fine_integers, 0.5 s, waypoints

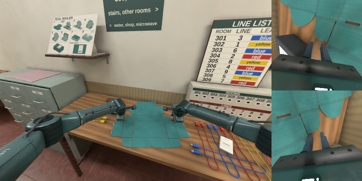R 661 -271 843, 54 -4 -84, 84 -1 54, 25. L 672 95 843, 52 1 -85, -85 2 -52, 26. Base. Head 0 27. Camera 118 0 1336, 89 0 -45, 0 -100 0
66122,-27079,84271,19078,18667,5203,2527,67154,9461,84262,-18861,19187,-5190,2597,0,0,0,-19,4714

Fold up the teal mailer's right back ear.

65001,-26074,84069,19263,18522,5077,2553,66110,9854,84066,-18820,19295,-5155,2643,8,12,1,-21,4716
